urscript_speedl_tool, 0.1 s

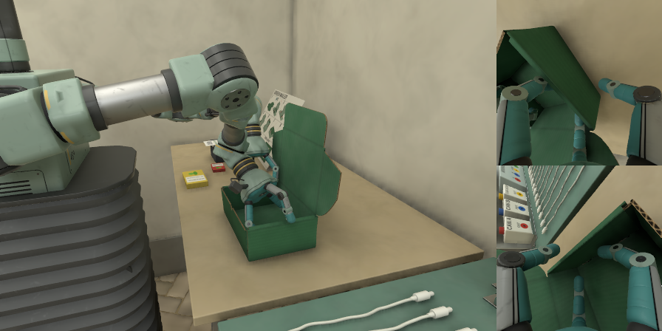R 68 376 623, 50 63 -60, -33 78 54, 64, tips 0 -41 143, 32 21 143, -36 20 143. L 16 378 857, 8 92 -37, -20 38 90, 66, tips 0 41 143, 36 -21 143, -35 -19 143. Base. Camera 441, -1 34 94, 100 3 0

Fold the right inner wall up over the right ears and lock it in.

speedl(in_tool([-0.002, 0.020, -0.026, 0.02, -0.52, -0.46]), a=5) # right
rq_move(138) # right
set_thumb([0.000, 0.000, 0.000]) # right
set_index([0.020, -0.003, 0.001]) # right
set_middle([0.000, 0.000, 0.000]) # right
speedl(in_tool([0.000, 0.000, 0.000, 0.00, 0.00, 0.00]), a=5) # left
rq_move(139) # left
set_thumb([0.000, 0.000, 0.000]) # left
set_index([0.000, 0.000, 0.000]) # left
set_middle([0.000, 0.000, 0.000]) # left
set_base([0.000, 0.000, 0.00])
